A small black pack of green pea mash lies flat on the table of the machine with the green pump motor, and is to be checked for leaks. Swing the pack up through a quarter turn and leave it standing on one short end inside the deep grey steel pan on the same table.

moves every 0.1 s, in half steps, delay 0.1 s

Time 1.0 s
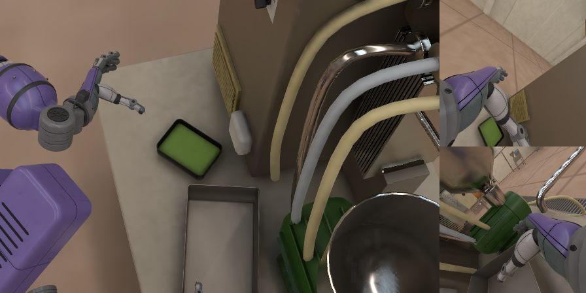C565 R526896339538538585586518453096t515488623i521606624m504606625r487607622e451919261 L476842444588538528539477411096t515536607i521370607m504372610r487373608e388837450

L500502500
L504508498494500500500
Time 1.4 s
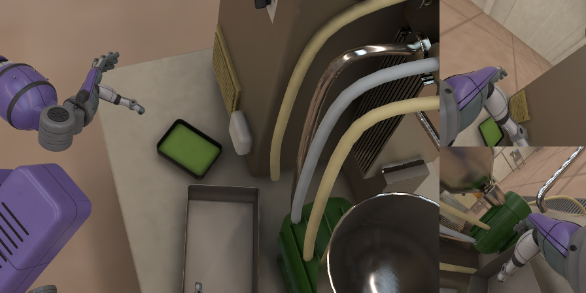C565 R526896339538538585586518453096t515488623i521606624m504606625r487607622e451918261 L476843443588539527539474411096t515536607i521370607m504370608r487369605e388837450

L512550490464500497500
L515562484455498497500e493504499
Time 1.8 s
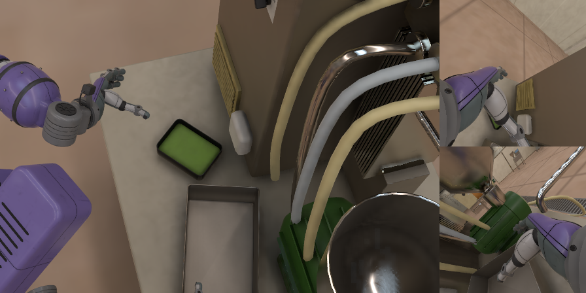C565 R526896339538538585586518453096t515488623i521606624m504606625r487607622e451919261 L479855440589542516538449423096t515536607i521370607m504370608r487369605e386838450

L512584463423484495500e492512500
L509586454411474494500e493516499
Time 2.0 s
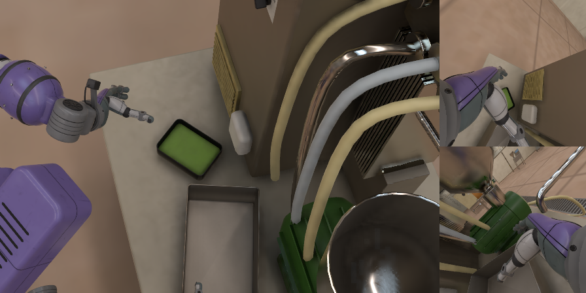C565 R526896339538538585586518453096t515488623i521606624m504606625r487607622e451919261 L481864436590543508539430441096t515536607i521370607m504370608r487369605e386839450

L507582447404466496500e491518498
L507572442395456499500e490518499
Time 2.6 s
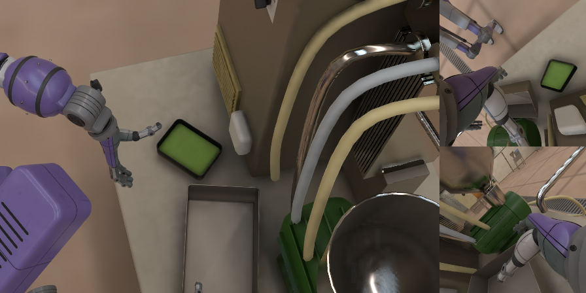C565 R526896339538538585586518453096t515488623i521606624m504606625r487607622e450918261 L485885418587549505535431563096t515536607i521370607m504370608r487369605e383845450

L530518479378416524500
L538514500375410527500e496526499
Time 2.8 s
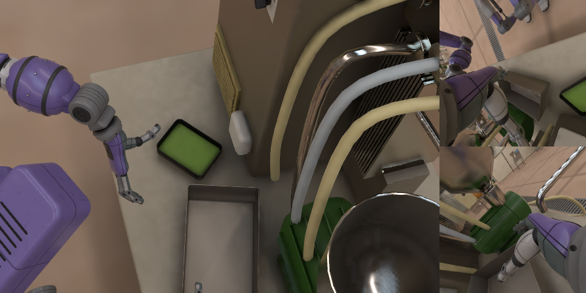C565 R526896339538538585586518453096t515488623i521606624m504606625r487607622e450918261 L487889415581558507514469594096t515536607i521370607m504370608r487369605e383846450

L543516521378406530500e501510501
L544524540381406533500e509488502
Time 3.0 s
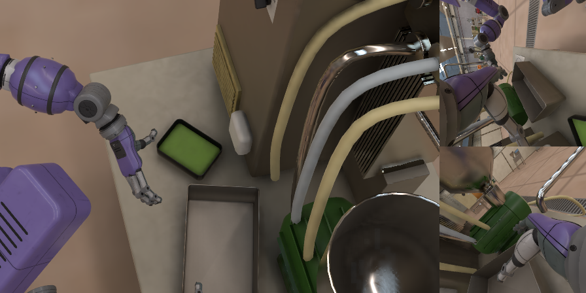C565 R526897339538538585586518453096t515488623i521606624m504606625r487607622e451919261 L491891415572569504481514597096t515536607i521370607m504370608r487369605e383848450

Re496494499 L538532559390408532500e497540497
L530546574395410532500e497536500
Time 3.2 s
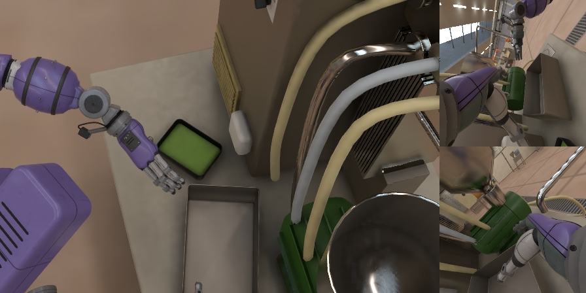C565 R526896339538538585586518453096t515488623i521606624m504606625r487607622e450918261 L495893419563578496449545574096t515536607i521370607m504370608r487369605e385846450

L530566600379390538500e500538500
L528586633358366546500e504532501
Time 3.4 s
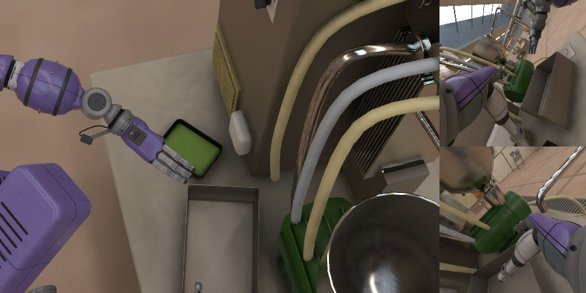C565 R526897339538538585586518453096t515488623i521606624m504606625r487607622e451918261 L497895420561579492441552562096t515536607i521370607m504370608r487369605e385849451

L513614655350352553500e507526501
Re499498499 L494646667347346558500e490562493
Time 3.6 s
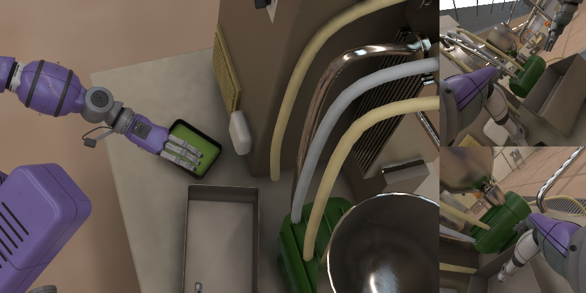C565 R526896339538538585586518453096t515488623i521606624m504606625r487607622e451918261 L500896424561578485430562537096t515536607i521370607m504370608r487369605e385850451

Re499498499 L477674679343340566500e491564495
Re500500500 L460704690343334571500e493568493
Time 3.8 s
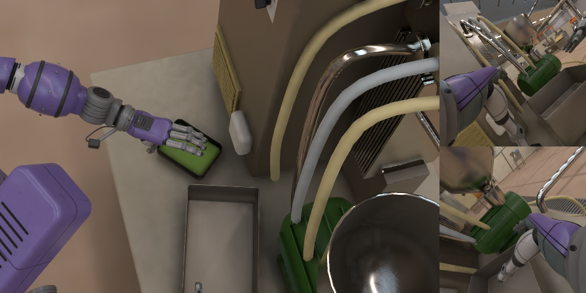C565 R526896339538538585586518453096t515488623i521606624m504606625r487607622e451918261 L501896428562575479426565516096t515536607i521370607m504370608r487369605e386850451

Re500500500 L444716690349336574500e493568493
Re500500500 L432720679362344575500e491566492
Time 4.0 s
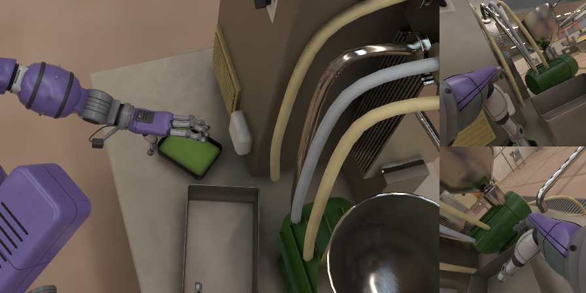C565 R526896339538538585586518453096t515488623i521606624m504606625r487607622e451918261 L502899433563573473423562489096t515536607i521370607m504370608r487369605e386851451

Re500500500 L424710658382362571500e490564493
L425684627407386564500e485560492
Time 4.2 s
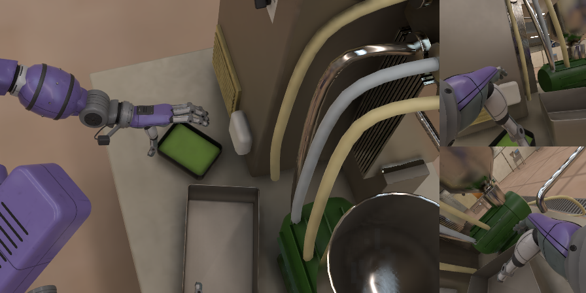C565 R526896339538538585586518453096t515488623i521606624m504606625r487607622e451918261 L501907442563571469424548456096t515536607i521370607m504370608r487369605e387852451

L437636584437420551500e483556492
Le480550492
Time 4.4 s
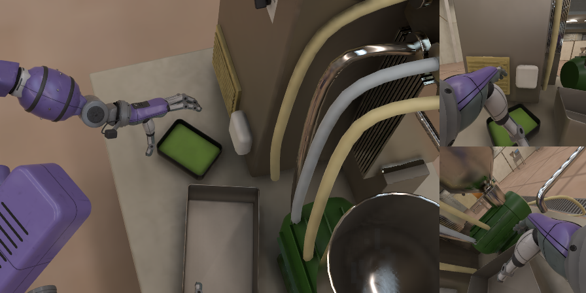C565 R526896339538538585586518453096t515488623i521606624m504606625r487607622e451918261 L496921453561573469437521426096t515536607i521370607m504370608r487369605e388854451

Le476544491
Le474542493
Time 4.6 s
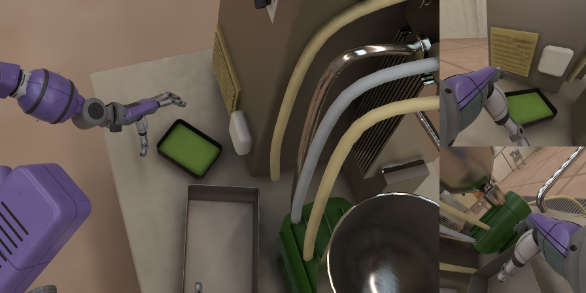C565 R526896339538538585586518453096t515488623i521606624m504606625r487607622e451918261 L492927456560574469444511418096t515536607i521370607m504370608r487369605e388854451

L500500500501500501500
hold
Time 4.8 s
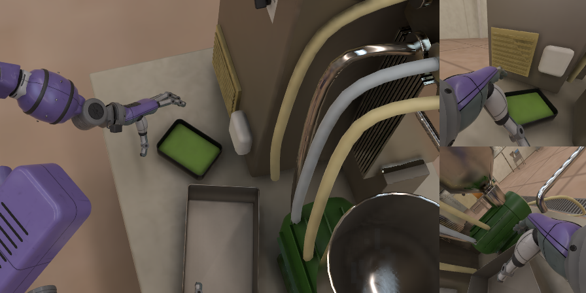C565 R526896339538538585586518453096t515488623i521606624m504606625r487607622e451918261 L492927456559574469444511418096t515536607i521370607m504370608r487369605e388854451

hold
L510512495501502496500
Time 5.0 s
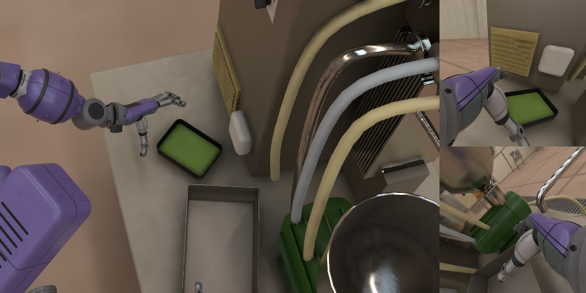C565 R526896339538538585586518453096t515488623i521606624m504606625r487607622e451918261 L492927456559575470444511418096t515536607i521370607m504370608r487369605e388854451

L524524489
L536538484500500500500e555514502
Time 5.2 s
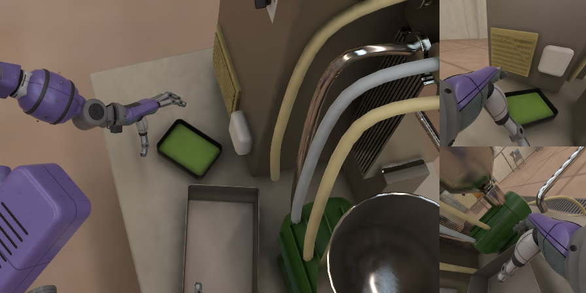C565 R526896339538538585586518453096t515488623i521606624m504606625r487607622e451918261 L494929455560574469443513419096t515536607i521370607m504370608r487369605e392855451

L542548481e574512499
L539544481500500503500e571510497
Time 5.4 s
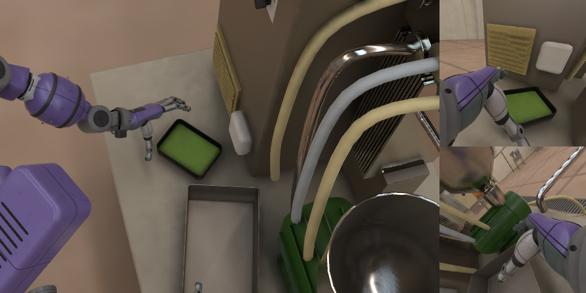C565 R526896339538538585586518453096t515488623i521606624m504606625r487607622e451918261 L498934453560574469443512419096t515536607i521370607m504370608r487369605e399856451

L532536486e558508496
L519526491e542506495
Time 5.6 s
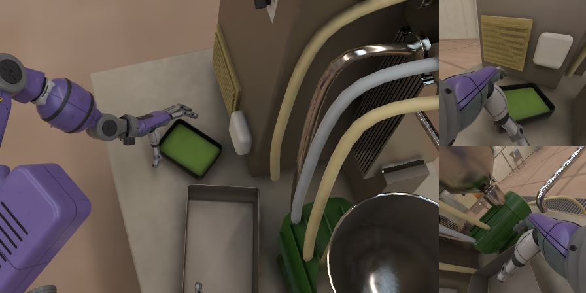C565 R526896339538538585586518453096t515488623i521606624m504606625r487607622e451918261 L502938451559574469443512419096t515536607i521370607m504370608r487369605e406857450

L513516495e525502496
L506508497
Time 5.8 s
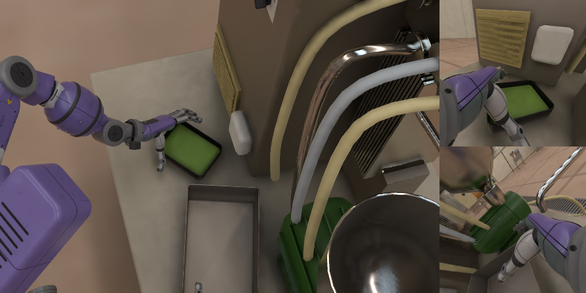C565 R527896339538538585586518453096t515488623i521606624m504606625r487607622e451918261 L504941450559574469443512419096t515536607i521370607m504370608r487369605e409857450

hold
hold
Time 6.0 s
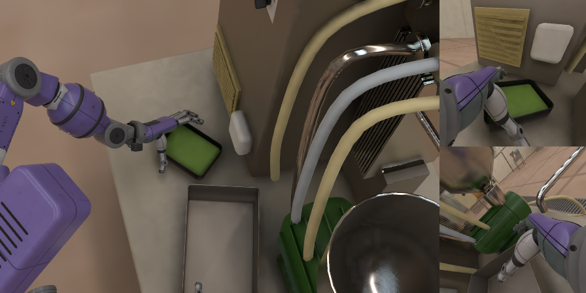C565 R526896339538538585586518453096t515488623i521606624m504606625r487607622e451918261 L504941450559574469443512419096t515536607i521370607m504370608r487369605e409858450

hold
Lt500496504i500505504m500504504r500505504
Lt500495505i500506505m500505505
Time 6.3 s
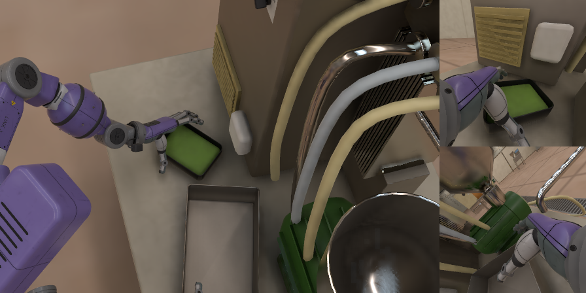C565 R526896339538538585586518453096t515488623i521606624m504606625r487607622e451918261 L504941450559575469443512419096t515536607i521370607m504370608r487369605e409858450

Lr500505504
Lt500496503i500505504m500505504r500505504
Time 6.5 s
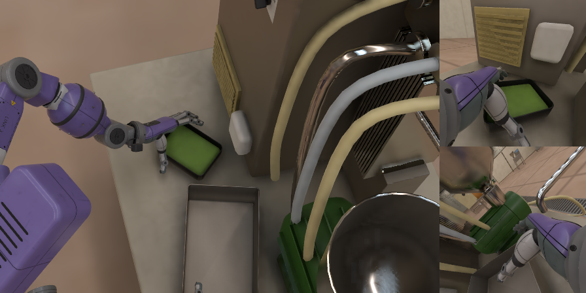C565 R526896339538538585586518453096t515488623i521606624m504606625r487607622e451918261 L504941450559575469443512419096t515533610i521375611m504374612r487373608e409858450

Lt500497502i500505504m500505504r500505504
Lt500497502i500505504m500505504r500504504
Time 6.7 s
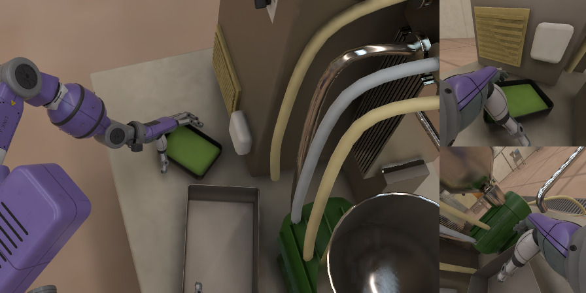C565 R526896339538538585586518453096t515488623i521606624m504606625r487607622e451918261 L504941450559575469443512419096t515531612i521377613m504376614r487376610e409858450

Lt500498502i500505504m500505504r500504504
Lt500497502i500505504m500505504r500499500
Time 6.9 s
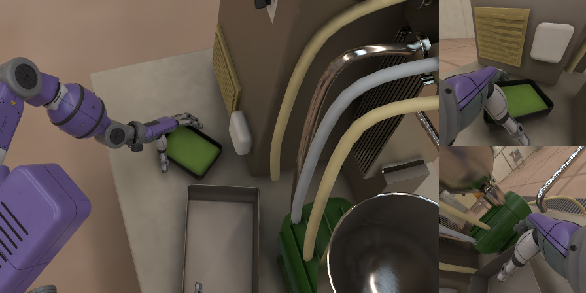C565 R526896339538538585586518453096t515488623i521606624m504606625r487607622e451918261 L504941450559575469443512419096t515529613i521380616m504379616r487378612e409858450

Lt500497502i500506504m500505504
Lt500497502i500507504m500506504r500499498
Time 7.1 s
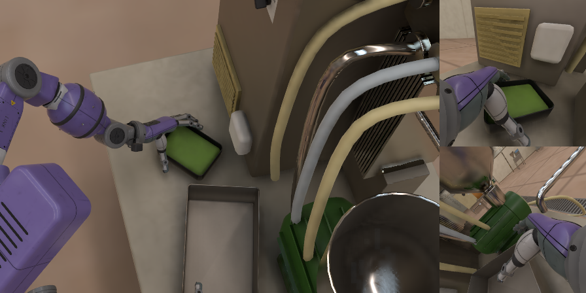C565 R526896339538538585586518453096t515488623i521606624m504606625r487607622e451918261 L504941450559575470443512419096t515527615i521383618m504382619r488378613e409858450

Lt500497502i500502501m500501500r500500499
Lt500496502m500500499
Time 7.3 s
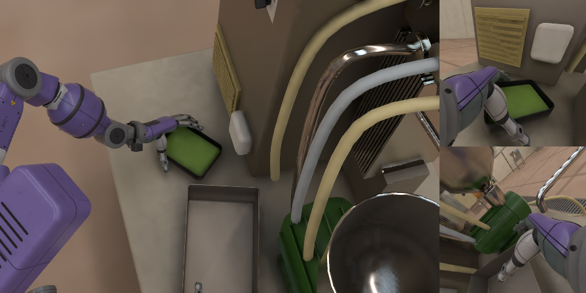C565 R526896339538538585586518453096t515488623i521606624m504606625r487607622e451918261 L504941450559575470443512419096t515525616i521385619m504385621r487377612e409858450

Lt500496502
Lt500496502
Lt500497502
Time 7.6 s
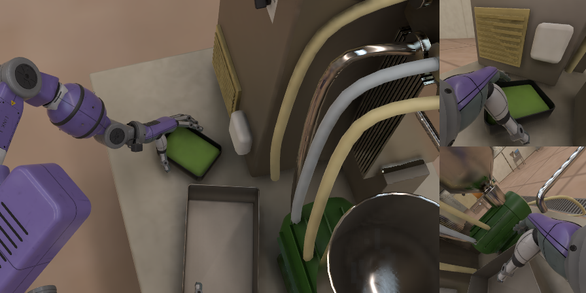C565 R526896339538538585586518453096t515488623i521606624m504606625r487607622e451918261 L504941450559575469443512419096t515521618i521384619m504384620r487377611e409858450

hold
Lt500498501
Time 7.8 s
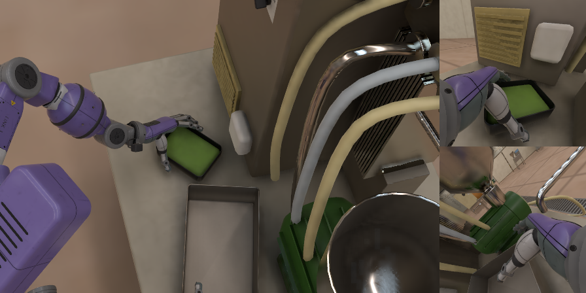C565 R526896339538538585586518453096t515488623i521606624m504606625r487607622e451918261 L504941450559575469443512419096t515519619i521384619m504384620r487377611e409858450

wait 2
Lt500501500
Lt500498500i500506502m500502500r500501500
Lt500488503i499512504m500505501r500502501
Lt501476505i499518506m500509502r500503502
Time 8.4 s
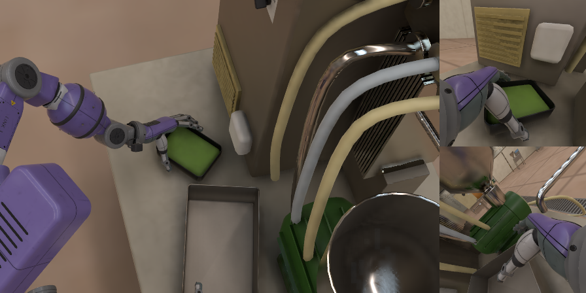C565 R526896339538538585586518453096t515488623i521606624m504606625r487607622e451918261 L504941450559575469443512419096t515518620i522386619m504385620r487378611e409858450

Lt501473505i499518505m500509502
Li499518505r500503501
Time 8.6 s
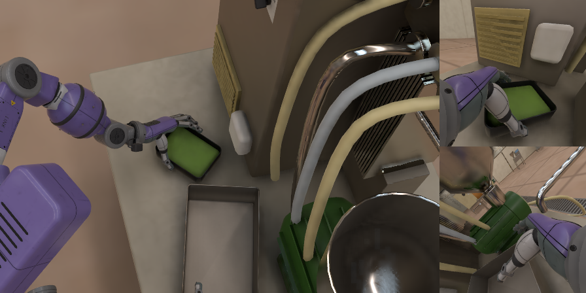C565 R526896339538538585586518453096t515488623i521606624m504606625r487607622e451918261 L504941450559574470443512419096t515510621i522389621m504389621r488380613e409858450

Lm500507502r500503501
Li498518505
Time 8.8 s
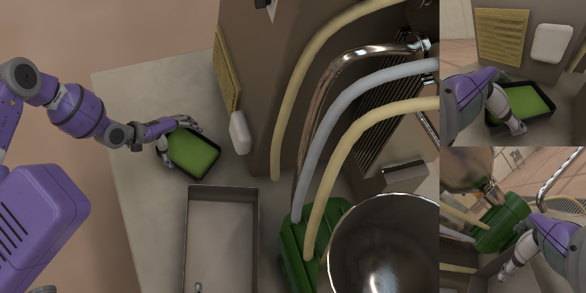C565 R526896339538538585586518453096t515488623i521606624m504606625r487607622e451918261 L504941450560574470443512419096t515509622i522390621m504389621r488381613e409858450

Lt500479502i497518504m501509502
Lt500477502i496515504m502518504
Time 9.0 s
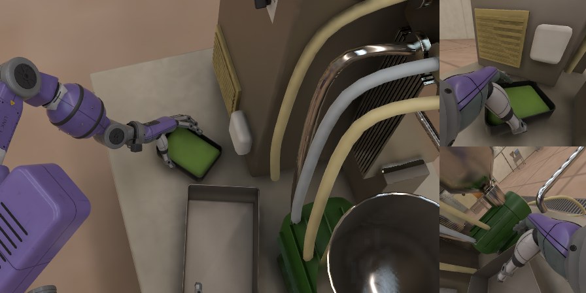C565 R526896339538538585586518453096t515488623i521606624m504606625r487607622e451918261 L504941450560574470443513419096t515507623i524396623m503387621r488383614e409858450

Lt500475503i496517505
hold
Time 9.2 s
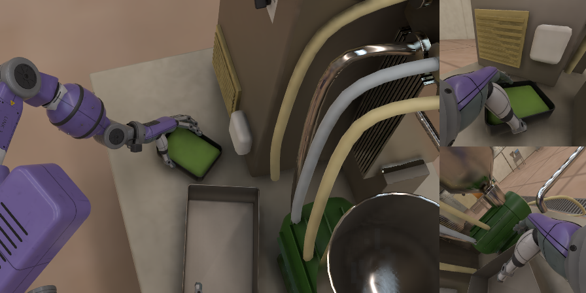C565 R526896339538538585586518453096t515488623i521606624m504606625r487607622e451918261 L504941450560574470443513419096t515507623i524396624m503387622r488383614e409858450

L497502500
L493494499497500503500t501474502i496514503
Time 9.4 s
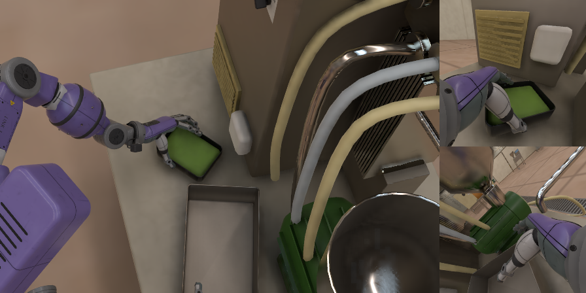C565 R526896339538538585586518453096t515488623i521606624m504606625r487607622e451918261 L504940450560574470443513419096t515507623i524397625m503388623r488383614e409858450

L487480496e487476505
L481460494e480462507
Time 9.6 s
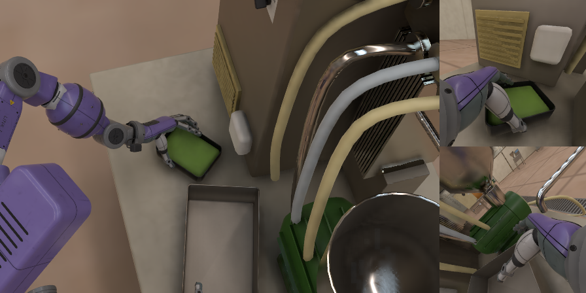C565 R527896339538538585586518453096t515488623i521606624m504606625r487607622e451918261 L503940450560574470443512418096t515507623i523397625m502388623r488383614e408856450

L478444491501502501500e471456506
L475430486502506504500t502473502i497513502m504517503e456446506
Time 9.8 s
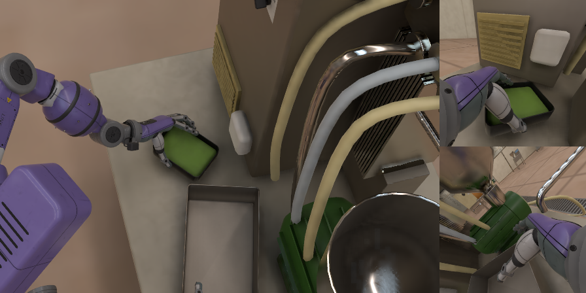C565 R527896339538538585586518453096t515488623i521606624m504606625r487607622e451918261 L501935449559575470443512418096t514507623i522397625m502388623r488383614e404851451

L476426481503512506500e455444505
Re500502500 L485438478505516507500e477442498
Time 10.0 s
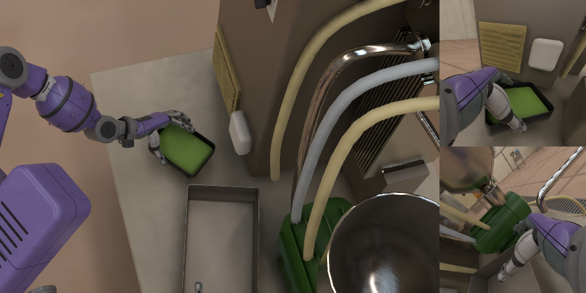C565 R526897339538538585586518453096t515488623i521606624m504606625r487607622e451918261 L498927447557576469441512420096t514507623i522397625m502388623r488383614e399845451

L491448481506518508500e501432493
L492452485508518510500e512428490
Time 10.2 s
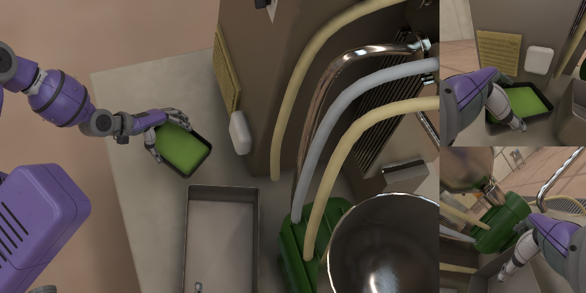C565 R526896339538538585586518453096t515488623i521606624m504606625r487607622e451918261 L496921445553578467436512424096t515507624i522396625m503387623r488383614e399838451

L491452486508518510500i496514503m504519503e509430487
L493440478512526511500e515412478
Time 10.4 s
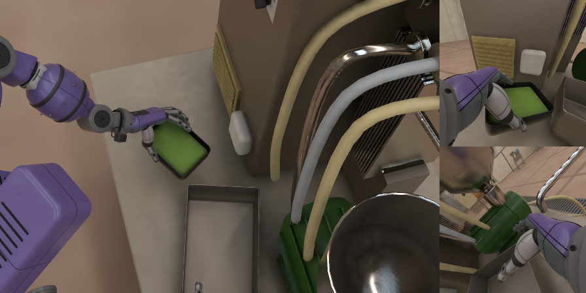C565 R526896339538538585586518453096t515488623i521606624m504606625r487607622e451918261 L495917443548581466431511429096t515506624i522396625m503387623r488383614e400831450

L497422468519538515500e529386462
L498412460524544519500e531380448
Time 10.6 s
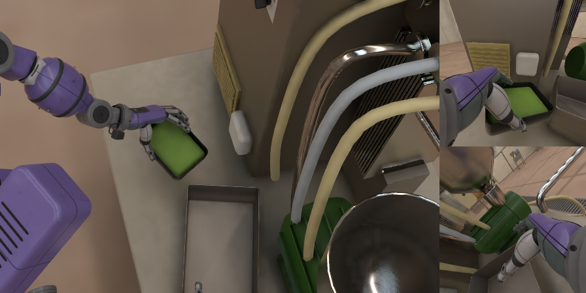C565 R526896340538538585586518453096t515488623i521606624m504606625r487607622e451918261 L494910440541584465423512437096t515506624i522396625m503387623r488383614e403819446

L502408456526546519500e523392442
L506410452529548516500
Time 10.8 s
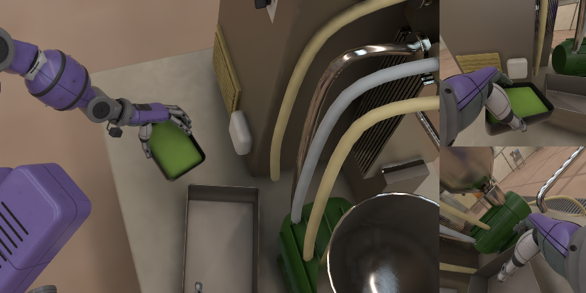C565 R527896339538538585586518453096t515488623i521606624m504606625r487607622e451918261 L494901436530590467413511452096t515506624i522396625m503387623r488383614e405807440

L512414448529548513500
L516418444532548510500e496456466
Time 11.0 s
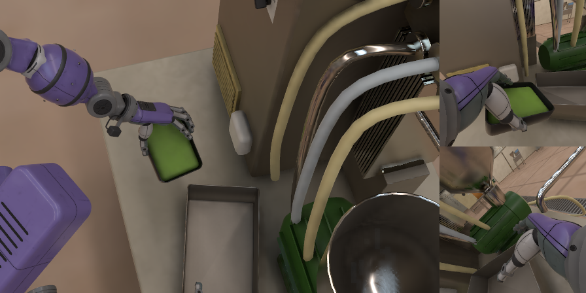C565 R526896339538538585586518453096t515488623i521606624m504606625r487607622e451918261 L494892431519594473405511469096t515506624i522396625m503387623r488383614e405800435

L520420442531548507500e493472478
L523426442531546504500e497486489
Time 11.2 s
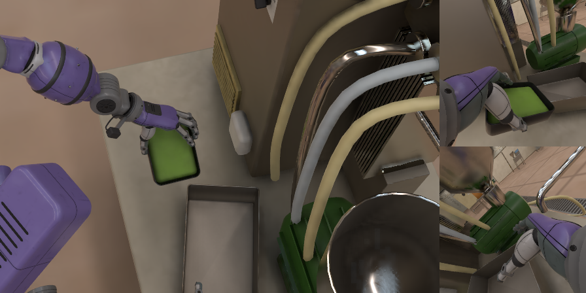C565 R527896339538538585586518453096t515488623i521606624m504606625r487607622e451918261 L495883425512598482401510488096t516506624i522396625m503387623r488383614e404797432

L526430442530546500500t500474502i496513503m504520502
L530436443530546497500e510504501
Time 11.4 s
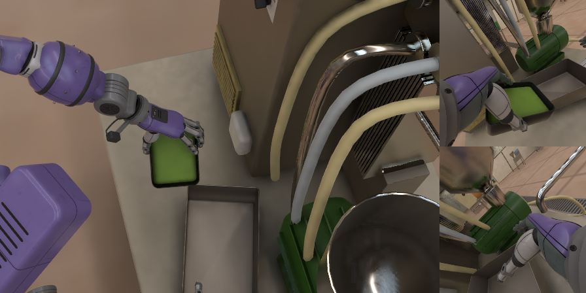C565 R526896339538538585586518453096t515488623i521606624m504606625r487607622e451918261 L498876419508599491401509506096t516506624i522396625m503387623r488383614e404796432

L531444442529546494500e518506501
L533452443529546492500
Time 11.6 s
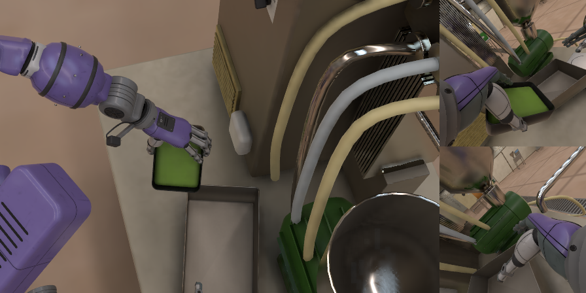C565 R526896339538538585586518453096t515488623i521606624m504606625r487607622e451918261 L501869413509600501403508524096t516506624i521397625m503387623r488383614e406796431

L535456443528546490500e531506501
L534466445528546487500t498474502e534512504
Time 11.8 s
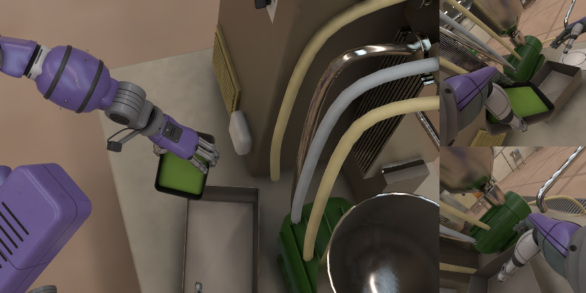C565 R526896339538538585586518453096t515488623i521606624m504606625r487607622e451918261 L505864407513599511409507542096t516506624i521397625m503387623r488383614e410796431

L536474449528546485500
L536484452525546482500
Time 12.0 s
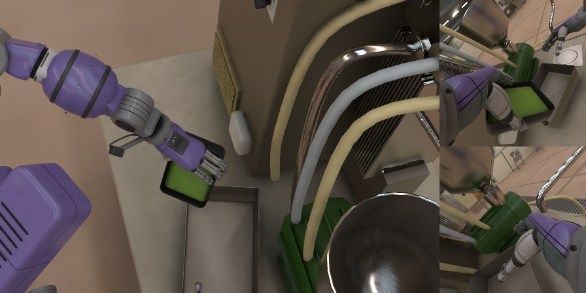C565 R527896339538538585586518453096t515488623i521606624m504606625r487607622e451918261 L509861402520596518418506557096t516506624i521397625m503387623r488383614e414797431

L539490451524546479500
L538502456522546476500
